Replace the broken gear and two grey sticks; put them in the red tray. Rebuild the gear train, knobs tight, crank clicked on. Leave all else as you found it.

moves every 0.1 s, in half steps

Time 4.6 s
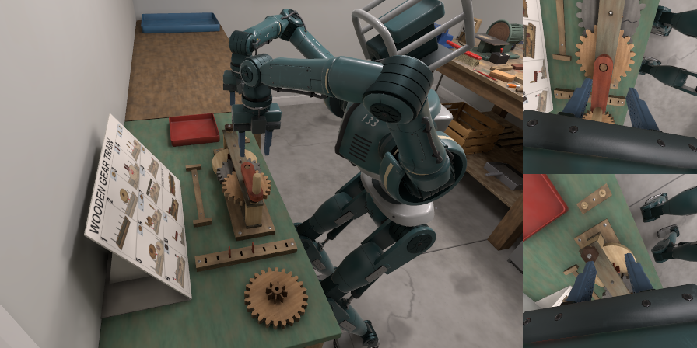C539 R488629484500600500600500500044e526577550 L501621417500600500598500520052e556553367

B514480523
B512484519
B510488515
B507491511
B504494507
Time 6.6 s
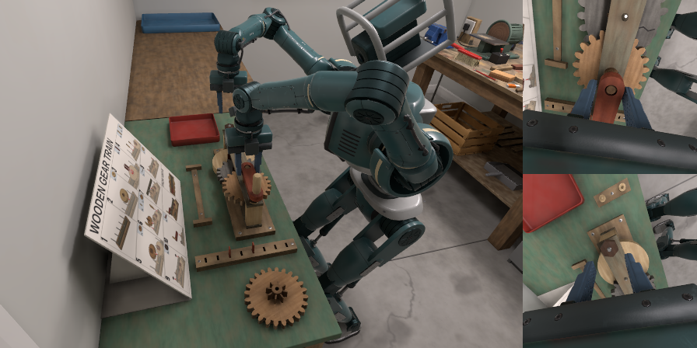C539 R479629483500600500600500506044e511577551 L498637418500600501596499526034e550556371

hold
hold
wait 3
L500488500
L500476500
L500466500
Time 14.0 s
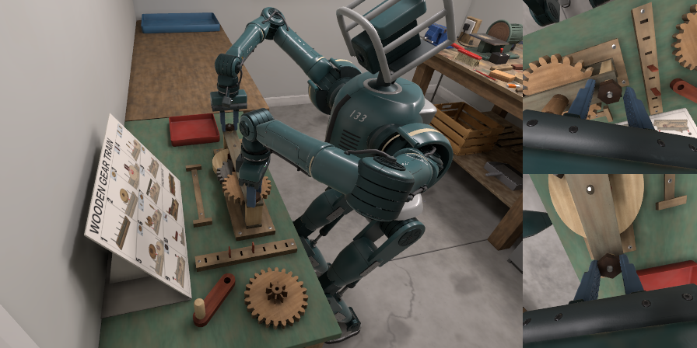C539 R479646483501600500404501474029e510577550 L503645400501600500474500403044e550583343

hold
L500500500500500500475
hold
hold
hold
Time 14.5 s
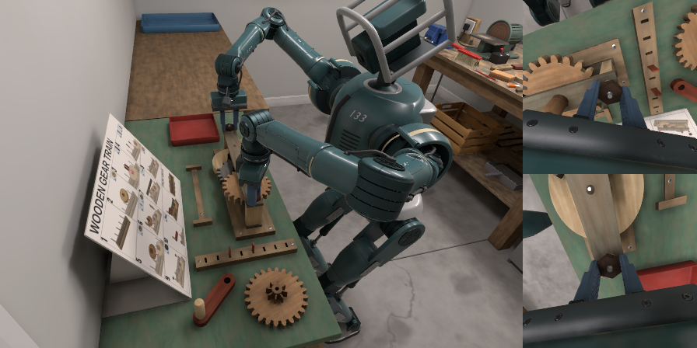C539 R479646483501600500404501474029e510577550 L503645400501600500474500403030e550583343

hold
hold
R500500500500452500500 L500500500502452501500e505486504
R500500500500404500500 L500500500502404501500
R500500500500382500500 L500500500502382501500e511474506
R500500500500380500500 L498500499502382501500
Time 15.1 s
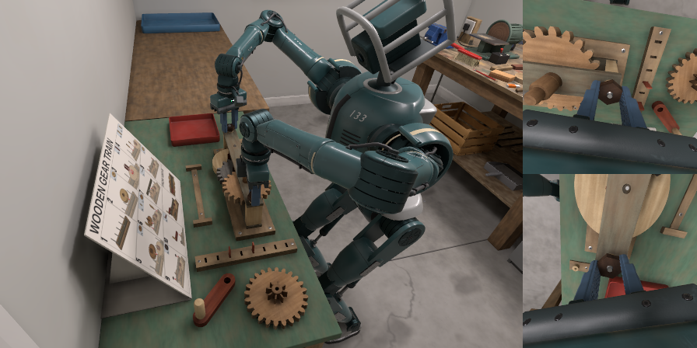C539 R479646483500600500431501428029e509580551 L503645400500600500528500404029e551579344

R500500500500380500500 L498498499502382501500
R500500500500380500500e494514504 L498498499502380501500e509474510
R500500500500380500500 L498498499501380503500
R500500500500380500500 L498498499501380503500e512470515
R498500499501380498500 L498498499501382503500
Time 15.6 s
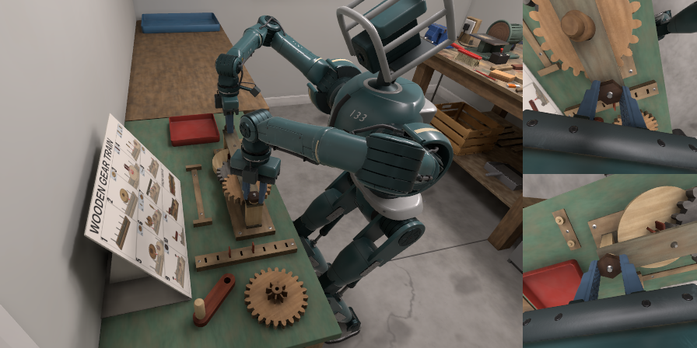C539 R479646483500600500532500405029e508584553 L503645400500600501598500479029e553573347

R498500499501380498500e496510501 L498498499501382503500e510468519
R498500499500380500500 L498498499499380502500
R498500499500380500500 L498498499499380502500
R498500499500380500500 L499498497499380502500e507484509
R498500499500382500500 L499498497499382502500e502498501
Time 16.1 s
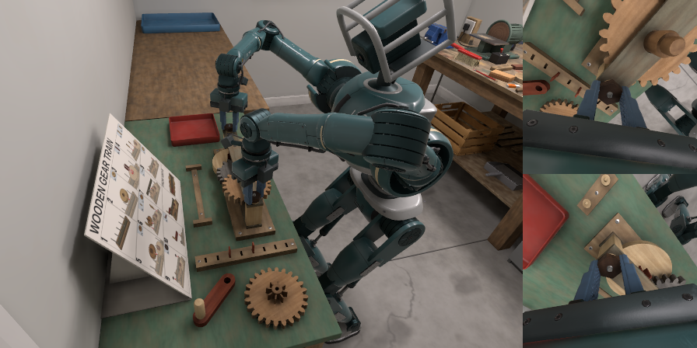C539 R479646483500600500599500484029e507588553 L503645400500600500565500576029e554566352

R498500499500382500500 L499498497499382502500e502498501
R500500500500380500500 L499498497499380502500e501498503
R500500500501380498500 L501498498499380502500e501496503
R500500500501380498500 L501498498499382502500e501496503
R500500500501380498500 L501498498497382501500e498502499
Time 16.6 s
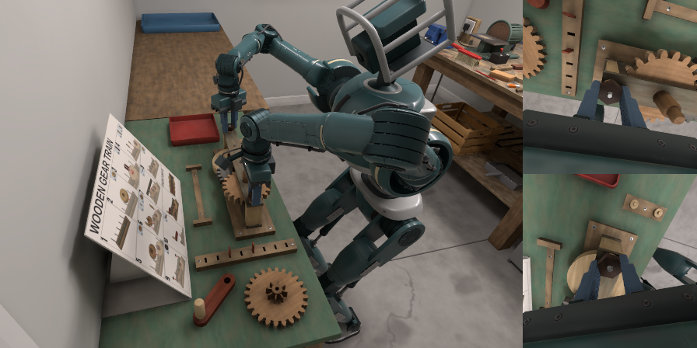C539 R479646483500600500561501579029e506591554 L503645400500600500464500593029e554566352

R500500500501380498500 L501498498497380501500e499500502
R500500500501380498500 L501498498499380502500e499498504
R500500500501380498500 L500498500499380502500e499498502
R499500502501380498500 L500498500499382502500
R499500502501386498500e497504497 L500498500500386500500
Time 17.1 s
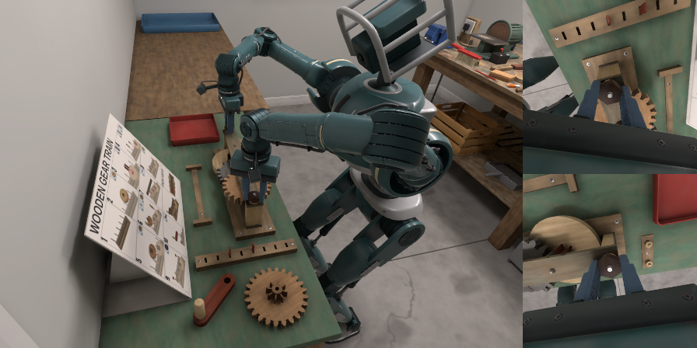C539 R479645483500600499458501591029e505594554 L503645400500600500401500512029e554566352

R499500502500408500500 L500498500500408500500e505482517
R500500500502434501500 L500498500500434500500
R499500502502464501500 L500498500500464500500
hold
hold
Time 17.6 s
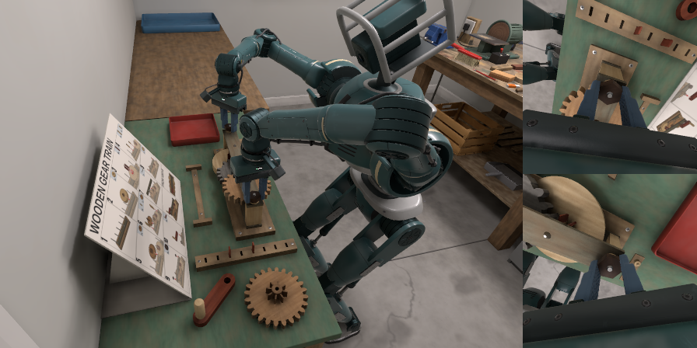C539 R479645483500600499419501559029e505595554 L503645400501600500408501462029e555562355

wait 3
L500496500
hold
hold
R499500502502500501511 L500496500500500500511
hold
R500500500
hold
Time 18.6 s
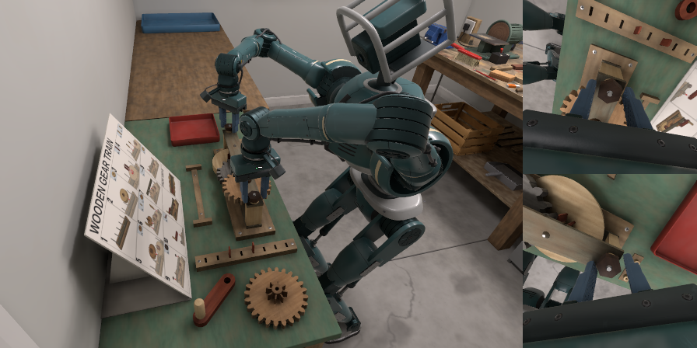C539 R479645483500600500419500559040e505595554 L503644400501600500408501462040e555562355

R500500500500528500500 L502502501500528500500
R500500500500576500500 L502502501498574499500
R500500500500610500500e504490501 L500500500498610499500
R500500500500622500500 L498500499500622500500
R500498500499624502500 L500500500500622500500
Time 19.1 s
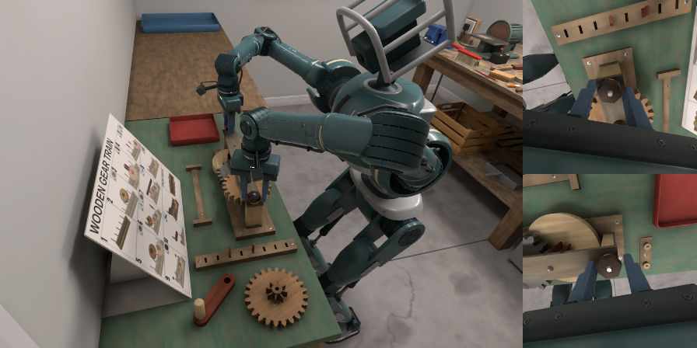C539 R479645483500600500474500597040e505593554 L503644400500600499404500529040e554568351

R501500498499624502500e504490501 L500502500500624500500
R500500500500624500500 L500500500498624499500
R500500500500624500500e503484497 L500500500498624499500
R500500500500624500500 L499500502500622500500
R500500500499624502500 L500500500501624498500e496524488
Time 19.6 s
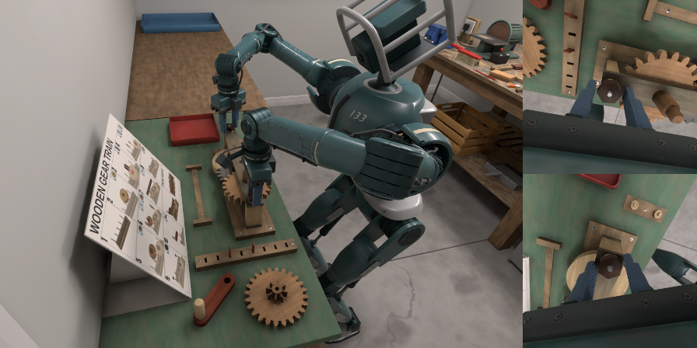C539 R479645483500600500576500565040e506590554 L503644400499600499484501599040e552576345

R500500500499624502500e504488499 L500502500498624499500
R500500500499624502500 L500500500500624500500
R500500500500624500500e503484497 L502500501500624500500
R500500500500622500500 L500500500500622500500
R500498500500624500500 L500500500498624499500
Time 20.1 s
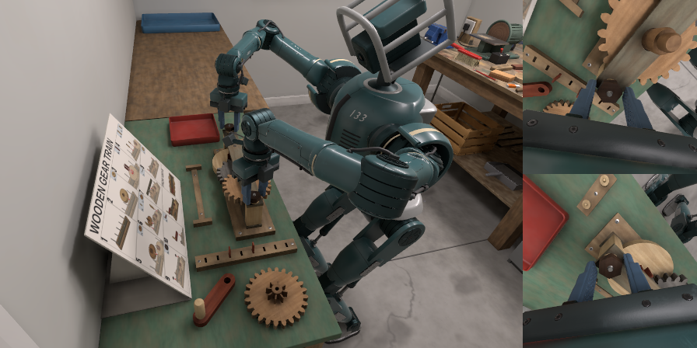C539 R479645483500600501592500460040e507587553 L503644400499600500582501557040e551582342

R500500500500624500500e506484496 L500500500498624499500e494522494
R500500500499624502500 L500502500500624500500
R500500500499624502500 L500500500501624498500
R500500500500624500500e504482495 L500500500501624498500e495516496
R500500500500624500500 L500500500500624500500
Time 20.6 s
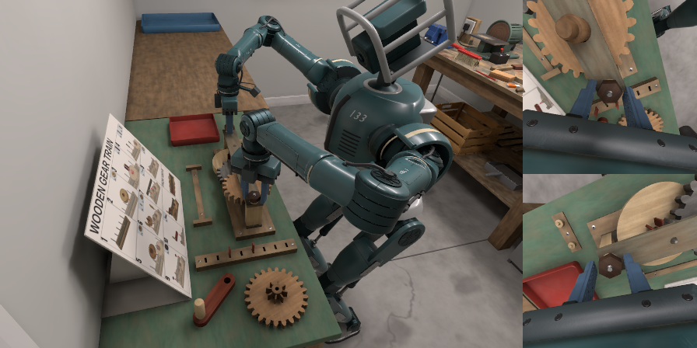C539 R479646483500600500515500401040e508583552 L503644400500600501592501461040e549588341

R501500498500624500500 L500500500500622500500
R501500498500624500500e506482494 L502500501500624500500
R500500500500614500500 L500500500500616500500
R500500500500598500500 L500500500500600500500e496508501
R500500500500570500478 L500500500500570500478
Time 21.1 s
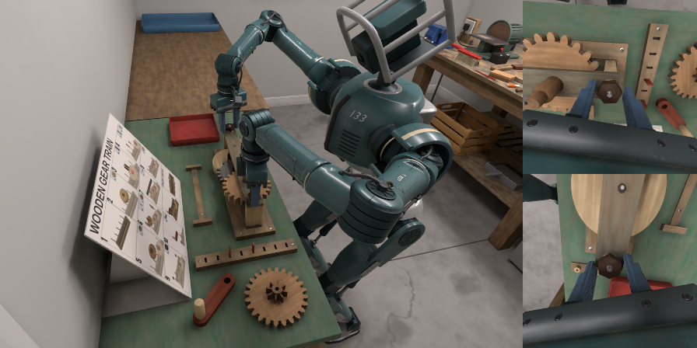C539 R479646483500600500416500446040e510579551 L503644400501600501501501400040e548593340

R500500500500534500500 L500502500500532500500
L500502500500508500500
R500500500
hold
hold
R500500500500474500500 L500500500500474500500
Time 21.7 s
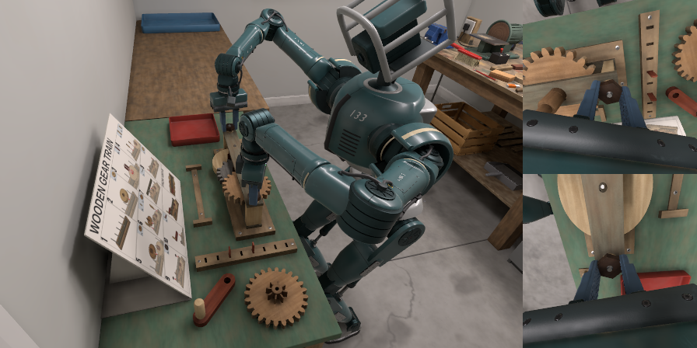C539 R479645483500600500409501459029e510578551 L503644400501600501487501401029e548593340

R500500500500430500500 L500500500500428500500
R500500500500396500500e495512502 L499500502500394500500e505484504
R500500500500384500500 L500500500500382500500
R500500500500380500500 L500500500500380500500
R500500500500382500500 L500500500500380500500e505480504
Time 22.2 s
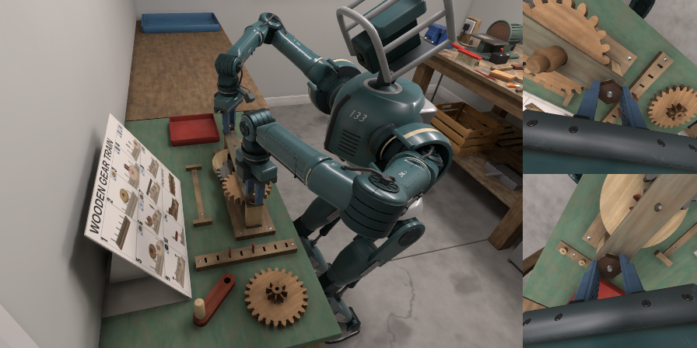C539 R479645483500600500471500404029e508582552 L503644400500600501567501426029e549590340

R498500499500382500500 L500500500500380500500
R498500499500382500500e496512501 L500500500500380500500
R498500499501380498500 L500500500500380500500e506478506
R498500499501380498500 L500500500500380500500
R498500499500382500500 L500500500500380500500
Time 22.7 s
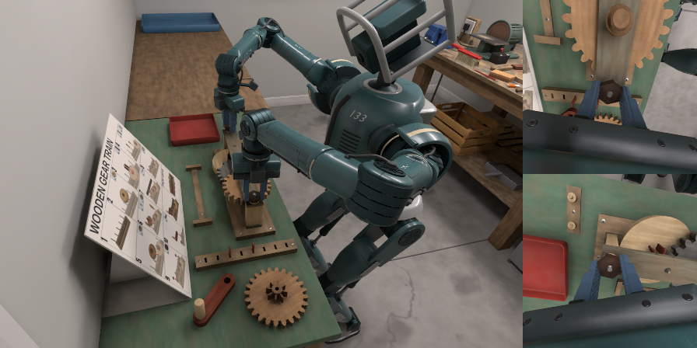C539 R479645483500600501571500429029e507586553 L503644400499600500597501525029e550584342

R498500499500382500500e497510503 L500500500500380500500e506476506
R498500499500382500500 L501500498500378500500
R498500499500382500500 L501500498500380500500
R498500499500382500500 L503500499500380500500e507474511
R498500499501382498500 L502500501499380502500
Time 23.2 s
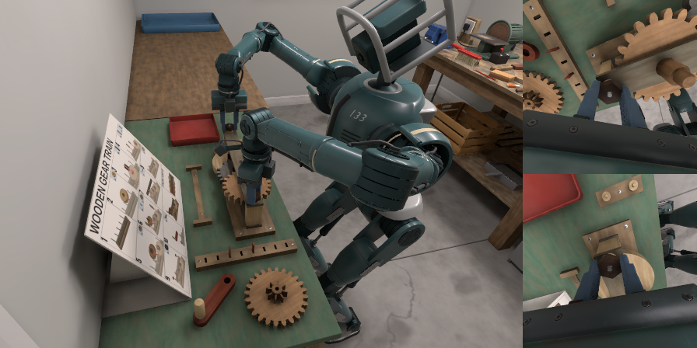C539 R479645483499600500596501528029e506590554 L503644400500600500523500597029e551578344

R500500500501382498500e496508499 L502500501499380502500
R500500500501380498500 L502498501500380500500
R500500500501380498500 L502498501500380500500e508470518
R500500500501382498500e496508499 L502498501499380502500
R500500500501382498500 L502498501499380502500
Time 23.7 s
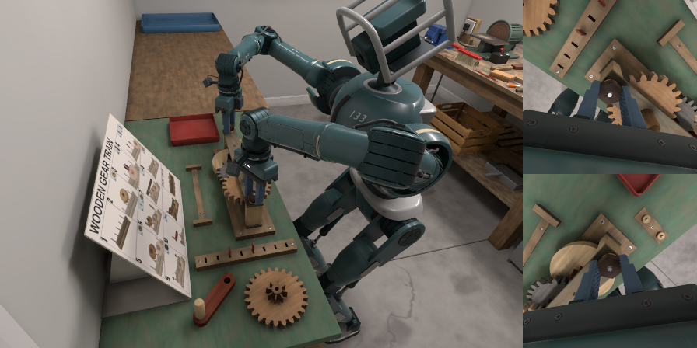C539 R479645483500600500522500598029e506593554 L503644400500600499424501565030e553571349

R500500500501382498500 L502498501502380501500
R500498500501382498500e496508499 L502498501502380501500e509468522
R499498502501382498500 L501498503499380502500
R499500502500396500500 L501498503499394502500
R499500502500420500500 L501498503502420501500
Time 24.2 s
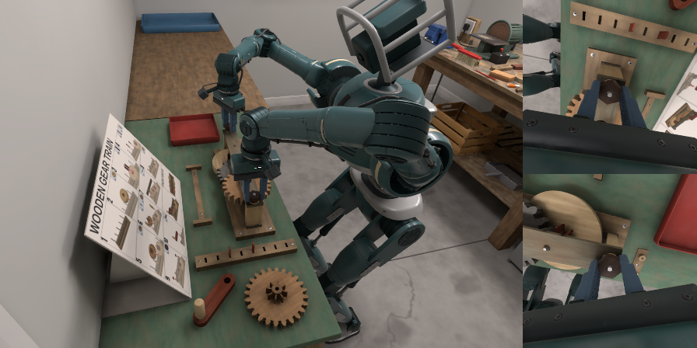C539 R479645483500600499427500569029e505595554 L503644400501600499406501466029e555563354

R499500502500450500500e499496496 L499498502500450500500
R499500502500478500500 L499498502499478502500
hold
hold
R499500502502500501511 L499498502500500500511
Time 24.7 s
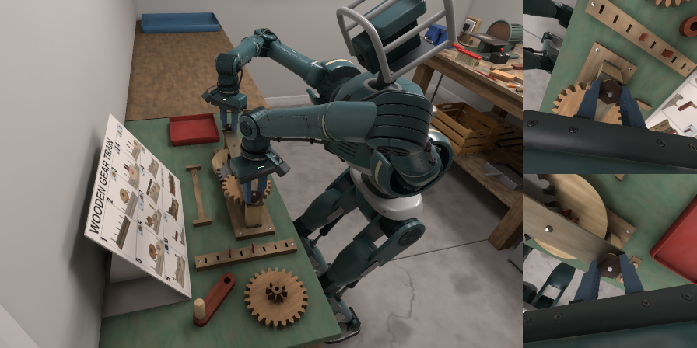C539 R479645483500600500414500550029e505595554 L503644400501600499416501446029e555561356

hold
R500500500
hold
R500500500500510500500 L501502498499508502500
R500500500498550499500 L501502498500550500500
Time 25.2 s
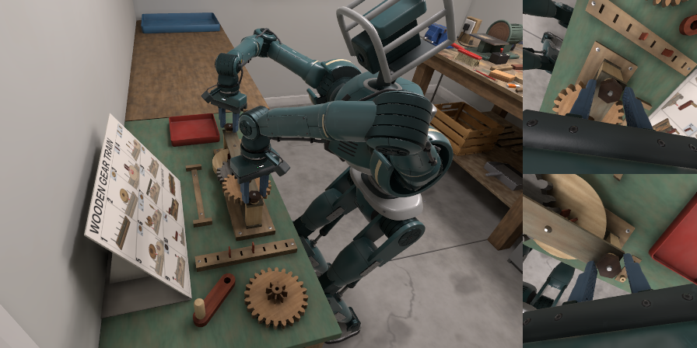C539 R479645483500600500415500552040e505595554 L503644400501600499415500448040e555561356

R500500500498596499500 L500500500500596500500
R500500500500618500500 L500500500500618500500
R500500500500622500500e504486499 L500500500500622500500
R501500498500624500500 L500500500498624499500
R501498498500624500500 L500500500498624499500e493526483
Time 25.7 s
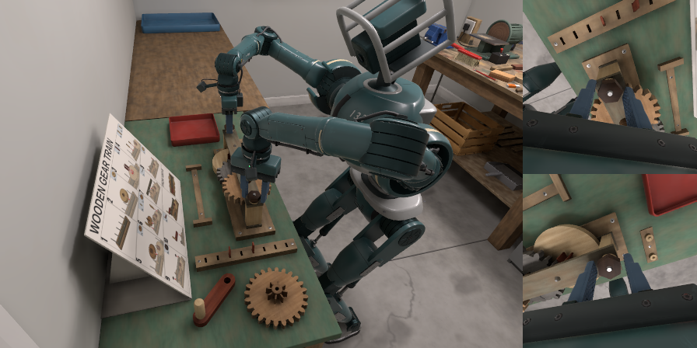C539 R479645483500600500497500600040e505593554 L503644400500600499410500543040e553570349

R500500500500624500500 L500502500500624500500
R499500502499624502500e504486499 L500500500501624498500
R500500500499624502500 L500500500500624500500
R500500500500624500500 L500500500500622500500
R500500500500624500500e503486497 L500502500498624499500e495524490
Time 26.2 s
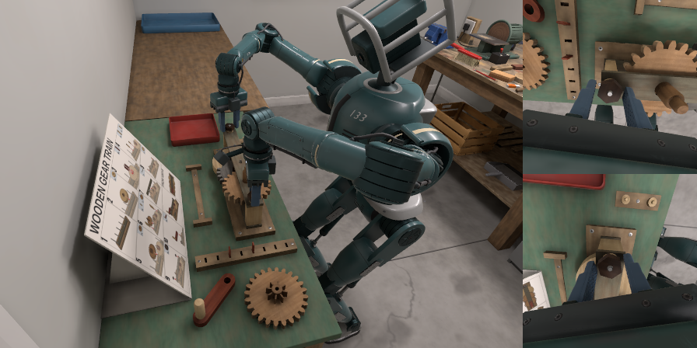C539 R479645483500600500589500546040e506590554 L503644400499600500500500600040e552577345

R500500500500624500500 L500500500498624499500
R500500500500624500500 L500500500500624500500
R500500500500624500500e503486497 L500500500500624500500
R500500500502624501500 L499502502500624500500
R500500500499624502500 L501500503500624500500e496518494
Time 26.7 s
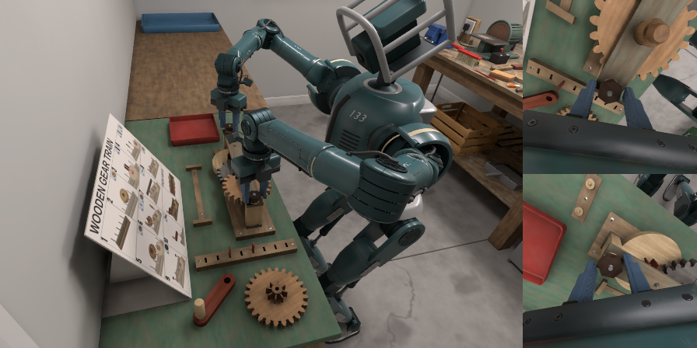C539 R479645483500600501580501440040e507586553 L503644400499600500590501543040e550584342

R500500500499624502500e506484496 L500500500500624500500
R500500500500624500500 L500500500498622499500
R501498498500624500500 L501500498498622499500
R500500500500624500500e506480496 L500500500500624500500e495518496
R502500501500624500500 L500500500500624500500
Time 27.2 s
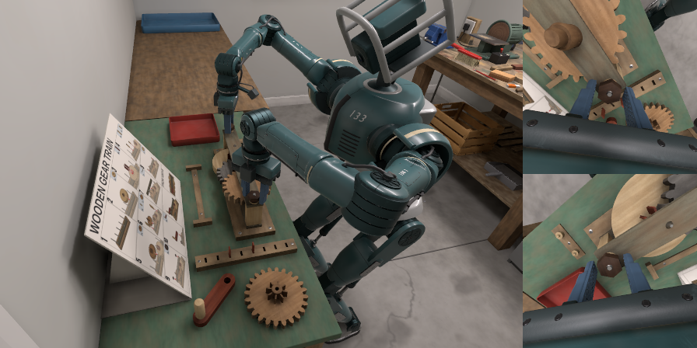C539 R479645483500600501481501402040e508582552 L503644400500600501578501438040e549589341

R501500498500622500500 L500500500500622500500
R500500500500608500500 L500502500498608499500
R500500500500586500478e506484494 L500500500498586499478e496508501
R500500500500552500500 L500500500500552500500
L500500500
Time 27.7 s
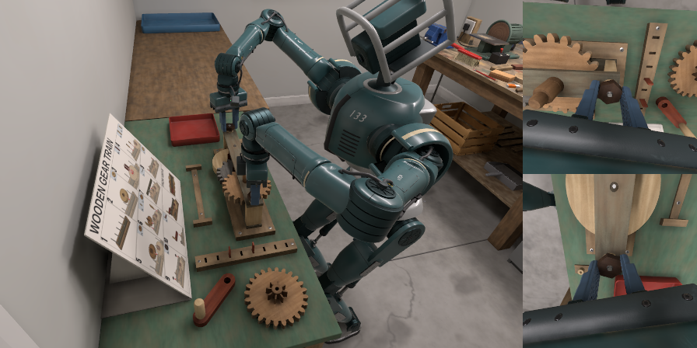C539 R479645483501600500414501450030e510578551 L503644400500600500505500400030e548592340

hold
R500500500500492500500 L500500500500492500500
R500500500500452500500 L500500500500452500500
R500500500500410500500 L500500500500410500500e503484503
R500500500500388500500 L500500500500388500500
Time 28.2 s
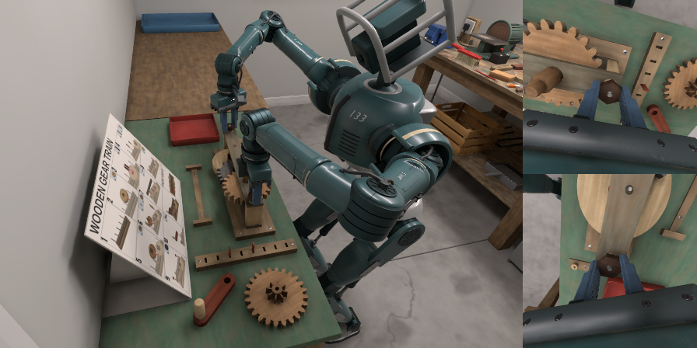C539 R479645483500600500433501425029e509580551 L503644400500600501536500407029e548591340

R500500500500384500500 L500500500500384500500
R500500500500384500500e495514502 L500500500500384500500e506482502
R500500500500384500500 L500500500502384501500
R500500500500384500500 L500500500502384501500
R500500500500384500500 L500500500502384501500e507478505
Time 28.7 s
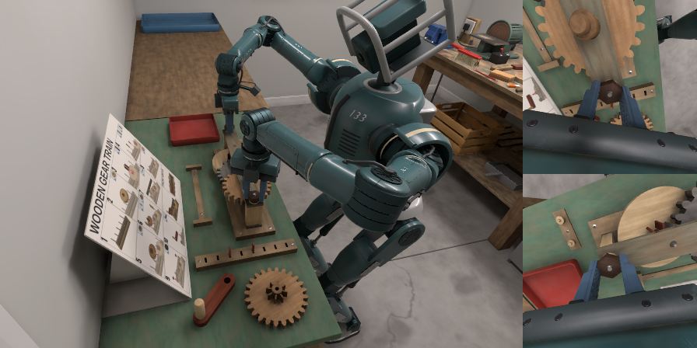C539 R479645483500600500531500405029e508585553 L503644400500600500599500485029e549587341

R500500500501384498500 L500500500502384501500
R500500500501384498500e497508501 L501500498501382503500
R500500500500384500500 L501500498499382502500
R500500500500384500500 L501500498500384500500e507476509
R499500502500384500500 L501500498500384500500
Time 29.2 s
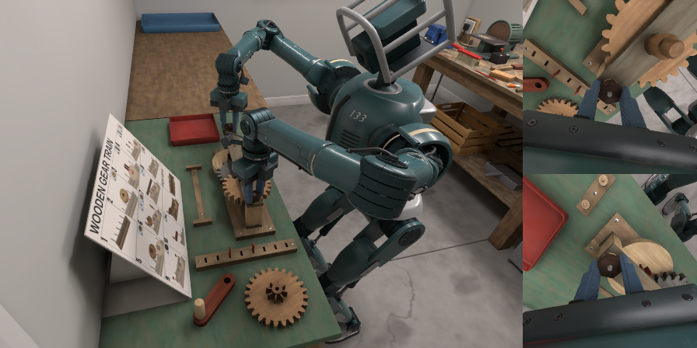C539 R479645483500600500598500480029e507588553 L503644400499600500562500579029e551581343

R499500502500384500500e497510501 L503500499499384502500
R500498500500384500500 L503500499500384500500
R500498500500384500500 L503500499500384500500e506472513
R499498502500384500500 L502500501500384500500
R499498502500384500500 L502498501500384500500
